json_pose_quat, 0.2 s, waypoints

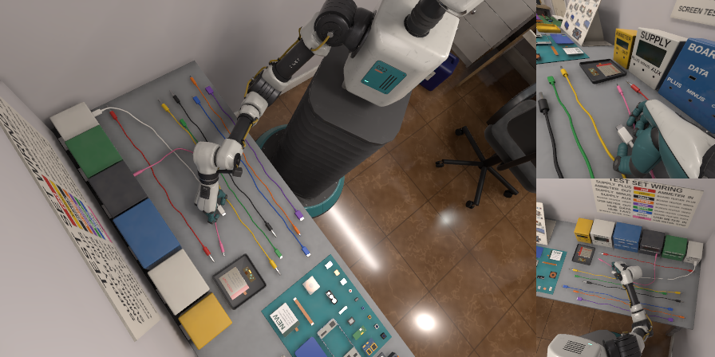R 515 -257 -2, -2 42 -91, 100 4 0, 19, tips 17 23 106, 17 71 107, 7 44 74, -10 40 66, -22 39 59. Base. Camera 749 -211 1118, -34 5 -94, -39 90 18
{"arm": {"position": [0.515, -0.257, -0.002], "rotation": [0.157, -0.675, -0.705, -0.148], "gripper": 0.019, "thumb": [0.017, 0.023, 0.106], "index": [0.017, 0.071, 0.107], "middle": [0.007, 0.044, 0.074], "ring": [-0.010, 0.040, 0.066], "little": [-0.022, 0.039, 0.059]}, "base": [0.000, 0.000, 0.000]}

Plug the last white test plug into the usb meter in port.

{"arm": {"position": [0.515, -0.257, -0.006], "rotation": [0.157, -0.676, -0.704, -0.148], "gripper": 0.013, "thumb": [0.017, 0.027, 0.107], "index": [0.017, 0.066, 0.108], "middle": [0.007, 0.044, 0.073], "ring": [-0.010, 0.041, 0.065], "little": [-0.021, 0.039, 0.059]}, "base": [0.000, 0.000, 0.001]}
